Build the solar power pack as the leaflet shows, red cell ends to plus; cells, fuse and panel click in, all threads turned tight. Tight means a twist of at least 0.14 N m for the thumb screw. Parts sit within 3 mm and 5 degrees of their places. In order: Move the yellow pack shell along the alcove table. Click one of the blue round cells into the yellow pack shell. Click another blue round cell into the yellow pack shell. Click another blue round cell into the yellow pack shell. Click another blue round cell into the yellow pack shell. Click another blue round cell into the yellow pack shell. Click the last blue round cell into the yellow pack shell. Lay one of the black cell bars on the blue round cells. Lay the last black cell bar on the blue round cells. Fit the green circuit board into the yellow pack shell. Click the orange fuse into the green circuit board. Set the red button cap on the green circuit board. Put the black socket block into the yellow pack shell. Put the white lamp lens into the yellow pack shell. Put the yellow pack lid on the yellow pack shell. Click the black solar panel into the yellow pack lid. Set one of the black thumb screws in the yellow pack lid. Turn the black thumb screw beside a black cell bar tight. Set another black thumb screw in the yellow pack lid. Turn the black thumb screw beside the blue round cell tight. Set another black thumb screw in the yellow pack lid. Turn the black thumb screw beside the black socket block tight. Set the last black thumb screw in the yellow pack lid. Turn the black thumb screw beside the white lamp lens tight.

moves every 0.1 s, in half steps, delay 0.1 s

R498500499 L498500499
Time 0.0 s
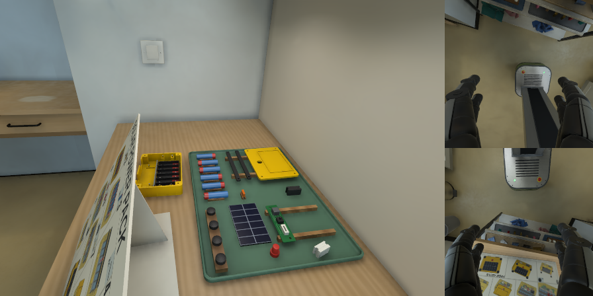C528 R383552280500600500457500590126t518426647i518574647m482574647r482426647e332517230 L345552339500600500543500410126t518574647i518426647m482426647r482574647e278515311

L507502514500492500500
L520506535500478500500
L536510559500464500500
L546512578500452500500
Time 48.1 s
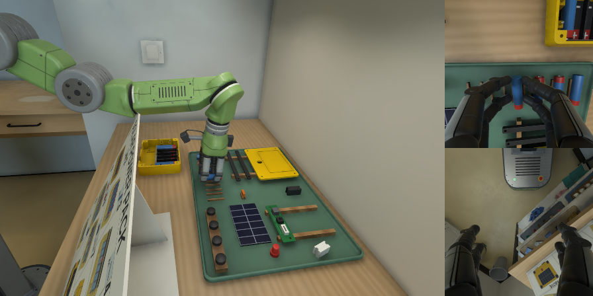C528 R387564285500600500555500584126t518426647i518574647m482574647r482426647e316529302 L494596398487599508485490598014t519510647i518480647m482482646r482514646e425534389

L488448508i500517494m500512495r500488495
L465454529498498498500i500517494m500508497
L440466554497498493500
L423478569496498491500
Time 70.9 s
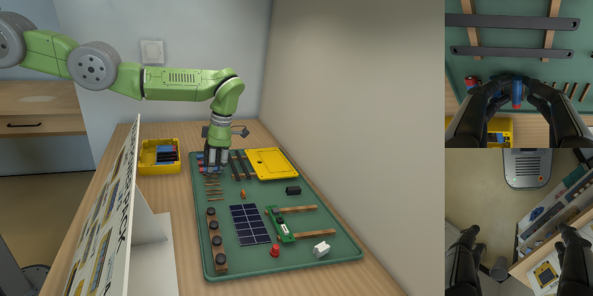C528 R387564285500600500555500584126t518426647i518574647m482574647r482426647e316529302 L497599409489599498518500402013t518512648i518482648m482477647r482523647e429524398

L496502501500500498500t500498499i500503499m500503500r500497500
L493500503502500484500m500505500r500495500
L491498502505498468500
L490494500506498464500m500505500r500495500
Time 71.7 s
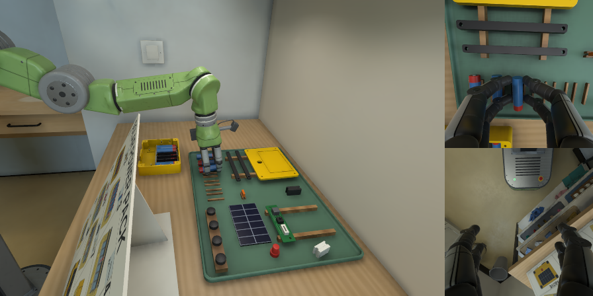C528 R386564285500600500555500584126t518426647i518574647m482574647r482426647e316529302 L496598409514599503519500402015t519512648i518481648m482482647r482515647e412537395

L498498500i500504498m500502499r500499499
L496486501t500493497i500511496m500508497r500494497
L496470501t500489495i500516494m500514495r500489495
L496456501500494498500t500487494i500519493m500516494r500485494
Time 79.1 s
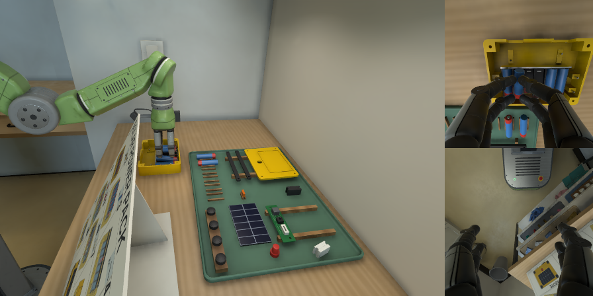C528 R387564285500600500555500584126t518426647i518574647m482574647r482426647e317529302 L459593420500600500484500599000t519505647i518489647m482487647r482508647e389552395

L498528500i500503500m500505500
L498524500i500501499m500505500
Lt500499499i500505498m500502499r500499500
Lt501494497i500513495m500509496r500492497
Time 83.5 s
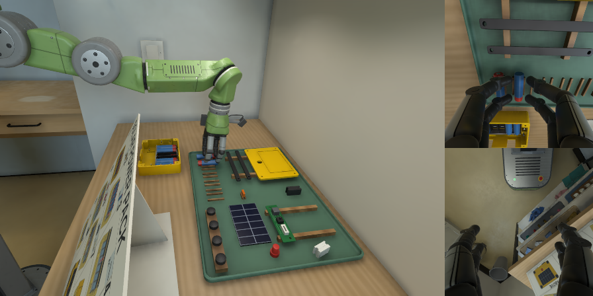C528 R387564285500600500555500584126t518426647i518574647m482574647r482426647e316529302 L495595419488599498517500402022t519519647i518481647m482481647r482519647e428522402

L498518500
L498508500
hold
Li500498500
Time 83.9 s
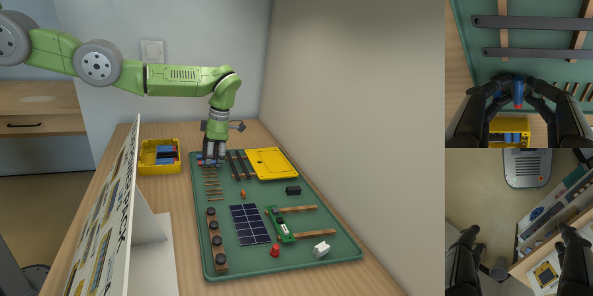C528 R387564285500600500555500584126t518426647i518574647m482574647r482426647e316529302 L495599419488599498517500402021t519519647i518482646m482481647r482519647e429523402

hold
Lt500496501i500499500m500497500r500504500
Li500503501
Lm500497500
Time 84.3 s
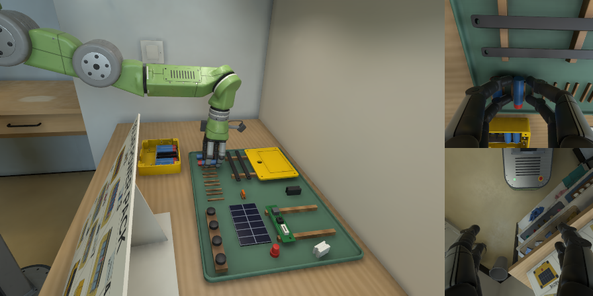C528 R387564285500600500555500584126t518426647i518574647m482574647r482426647e316529302 L495599419489599498517500402019t519517647i518483646m482480647r482521647e428523402

Lt500495500
Lt500495501
hold
Lt500494500
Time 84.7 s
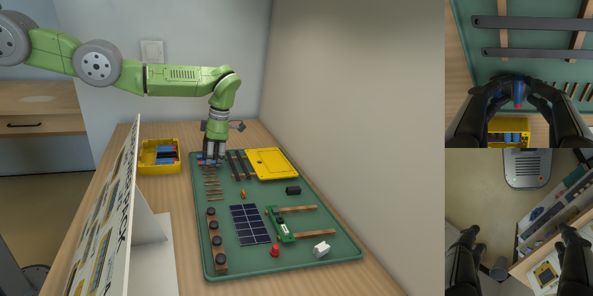C528 R387564285500600500555500584126t518426647i518574647m482574647r482426647e316529302 L495599419489599498517500402016t518515649i518483648m482478647r482523647e428523402

Lt500491497i500503500
Lt500488495
Lt500488495i500503500
Lt500488495
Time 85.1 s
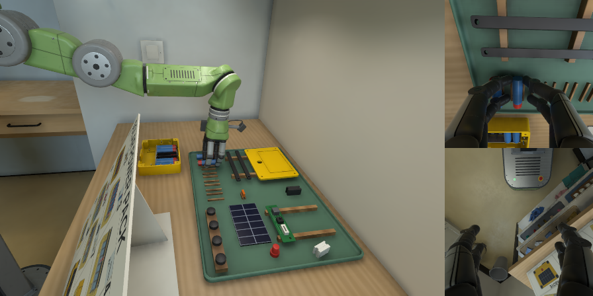C528 R387564285500600500555500584126t518426647i518574647m482574647r482426647e316529302 L495599419489599498517500402013t518512648i518482648m482478647r482523647e428523402

Lt500488495i500503500
hold
L494504501500500498500t500497499i500505498m500503500r500497500
L493502503504500484500t500498499m500506500r500494500
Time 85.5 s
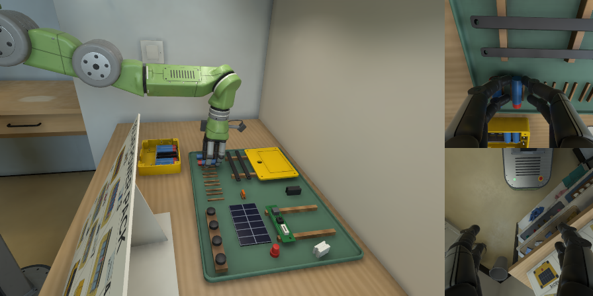C528 R387564285500600500555500584126t518426647i518574647m482574647r482426647e316529302 L495599419489599498517500401013t518510648i518481649m482478647r482523647e428523402

L489498502505498468500
L490494500506498464500i500504499m500506500r500494500
L490492498505500470500m500501500r500494500
L494496499504500482500r500494500
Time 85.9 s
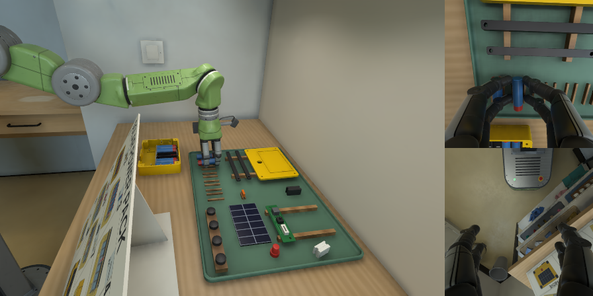C528 R387564285500600500555500584126t518426647i518574647m482574647r482426647e316529302 L495598419507600501518500402014t519512648i518482648m482482647r482517647e416534400

L496498499501500494500r500494500
Lm500500499r500494499
L498498500t500493497i500509496m500508497r500494497
L498486502t500490495i500515494m500514495r500490495
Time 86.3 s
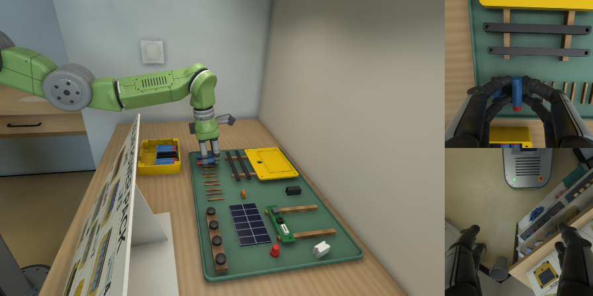C528 R387564285500600500555500584126t518426647i518574647m482574647r482426647e317529302 L495598419514599502518500402014t519512648i518481648m482481647r482513647e411537399

L498470502t500486494i500520492m500519493r500485493
L494456501500494500500m500516494
L490452500500484500500t500487495
L483460502500464502500i500519493
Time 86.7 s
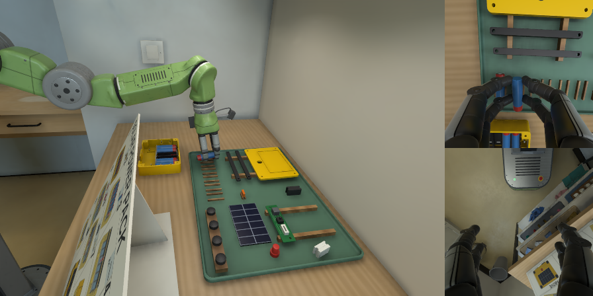C528 R387564285500600500555500584126t518426647i518574647m482574647r482426647e316529302 L494592419514599503521500402012t519511647i518482647m482484646r482513646e411536399

L474472504499444504500
L467482509497426503500
L461490510497416505500
L459492509497412505500
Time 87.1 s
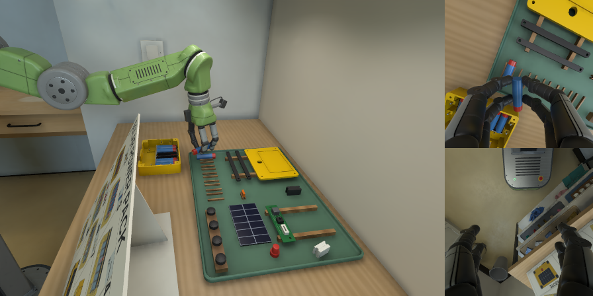C528 R387564285500600500555500584126t518426647i518574647m482574647r482426647e316529302 L489587421510599507561499421012t519511647i518482647m482484646r482513646e409536398

L459490509497412505500
L460490511495412503500
L460492511495410503500
L459494511495410503500
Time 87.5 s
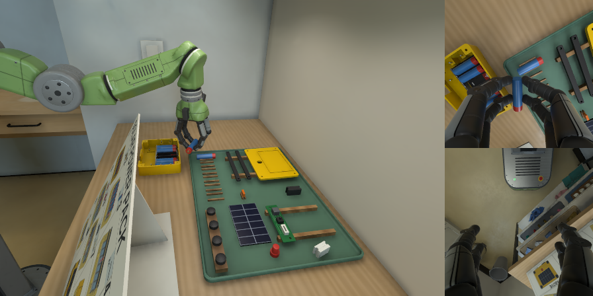C528 R387564285500600500555500584126t518426647i518574647m482574647r482426647e316529302 L480585423503600507596499474012t519511647i518482647m482484646r482513646e406538398

L461496510494412501500
L459500511494412499500
L459504511496412499500
L459506511496412499500
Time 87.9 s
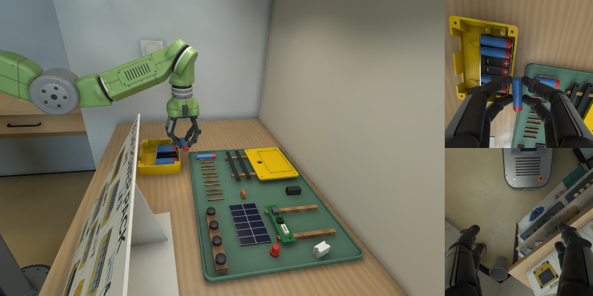C528 R387564285500600500555500584126t518426647i518574647m482574647r482426647e317529302 L472585425500600504592499538012t519511647i518482647m482484646r482513646e402540399

L459506511494410499500
L459508511495410497500
L459508511497412497500
L459508509498412498500
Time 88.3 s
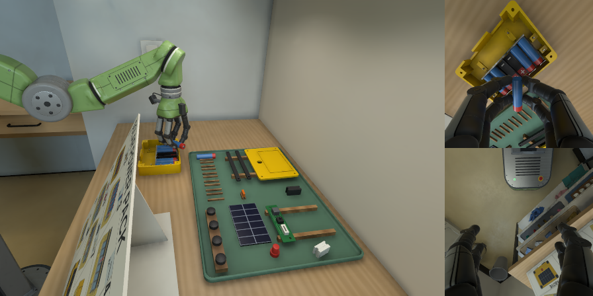C528 R387564285500600500555500584126t518426647i518574647m482574647r482426647e317529302 L464587428501600500550500587012t519511647i518482647m482484646r482513646e396545399

L459508509498414498500
L465506508498428498500
L474504506498444498500
L483502502500464498500
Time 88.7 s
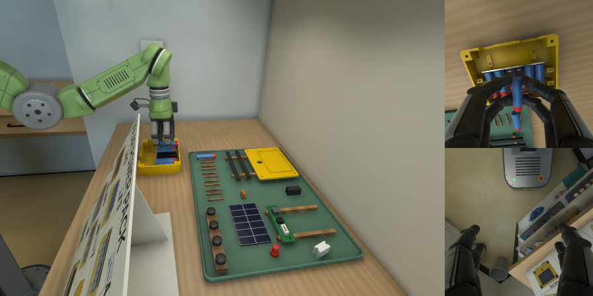C528 R387564285500600500555500584126t518426647i518574647m482574647r482426647e317529302 L456588430503600500495500600012t519511647i518482647m482484646r482513646e389550398

L487502501500480500500
L494498501500492500500
hold
hold
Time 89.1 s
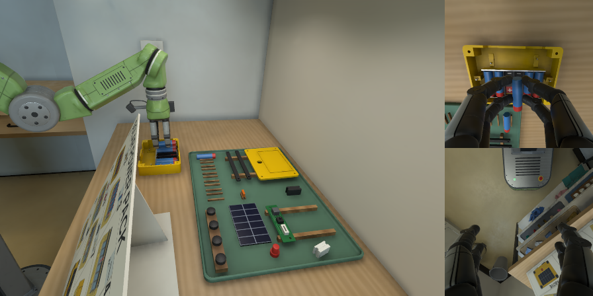C528 R387564285500600500555500584126t518426647i518574647m482574647r482426647e317529302 L455589430503600500481500598012t519511647i518482647m482484646r482513646e387551398

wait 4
L498508502501502504500
L499518504501506506500
L499522504499506504500
L498522502
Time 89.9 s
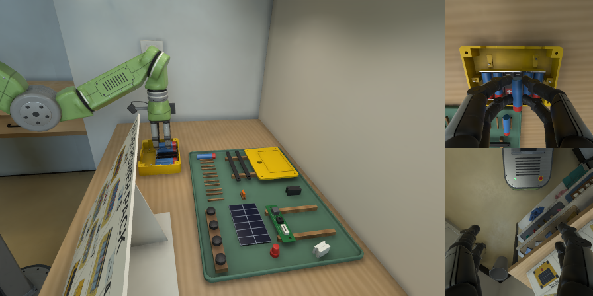C528 R387564285500600500555500584126t518426647i518574647m482574647r482426647e317529302 L455591430501600500483500599012t519511647i518482647m482484646r482513646e388551398

L498518500500500500500
L496512499
L496506499
hold
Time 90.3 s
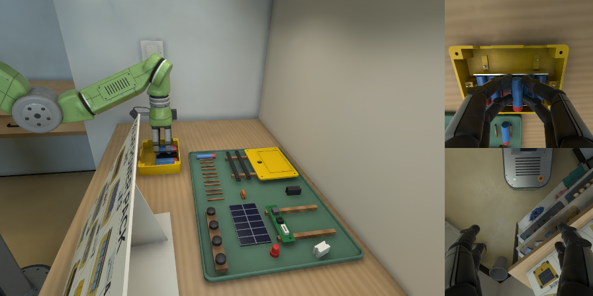C528 R387564285500600500555500584126t518426647i518574647m482574647r482426647e317529302 L455595431500600500484500599012t519511647i518482647m482484646r482513646e388552398

hold
hold
Lt500493497i500510497m500508498r500492497
Lt500501500i500501500m500501500r500499500
Li500499500m500499500r500501500
